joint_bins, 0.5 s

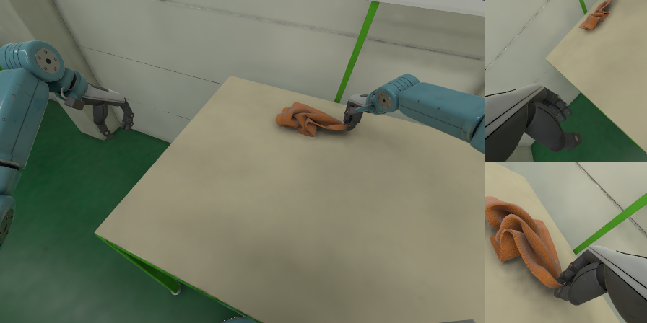R joints 79 41 -91 51 69 -36 28, 669 -393 39, 1 -1 -100, 99 -10 1, 1, tips 15 35 125, 22 50 126, 4 52 126. L joints 59 25 -23 69 46 -89 -22, 609 280 127, -17 11 -98, -81 55 20, 34, tips 15 -22 125, 21 -71 126, 4 -72 125. Torso joints 306. Base. Head -5 52. Camera 144 -6 555, 62 -5 -79, -8 -100 0

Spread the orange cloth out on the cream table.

129 156 123 169 112 126 149 0 128 128 128 128 128 128 128 128 128 128 128 128 128 128 128 128 92 128 128 128 128 128 128 128 128 128 129 128 128 128 128 128
